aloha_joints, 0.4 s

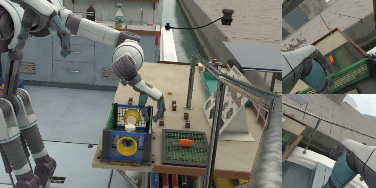R joints 15 86 37 95 86 -94 2, 502 -690 1417, 0 0 -100, 100 0 0, 119, tips 21 -14 152, 30 130 154, 6 130 155. L joints 87 9 -87 89 36 -94 94, 724 -166 1027, 6 1 -100, -96 -26 -6, 15, tips 21 -40 153, 30 -75 155, 6 -75 155. Torso joints 550. Base. Camera 1020 -1632 1659, -22 92 -33, 97 25 6
[1.517, 0.156, -1.522, 1.561, 0.625, -1.633, 1.639, 0.13, 0.021, -0.040, 0.153, 0.030, -0.075, 0.155, 0.006, -0.075, 0.155, 0.264, 1.495, 0.641, 1.653, 1.509, -1.638, 0.034, 1.00, 0.021, -0.014, 0.152, 0.030, 0.130, 0.154, 0.006, 0.130, 0.155, 0.550, 0.000, 0.000, 0.000]

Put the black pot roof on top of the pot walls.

[1.581, 0.238, -1.549, 1.578, 0.628, -1.368, 1.334, 0.24, 0.021, -0.033, 0.153, 0.030, -0.083, 0.155, 0.006, -0.082, 0.155, 0.261, 1.497, 0.637, 1.653, 1.511, -1.634, 0.035, 1.00, 0.021, -0.014, 0.152, 0.030, 0.130, 0.154, 0.006, 0.130, 0.155, 0.551, 0.000, 0.000, 0.000]
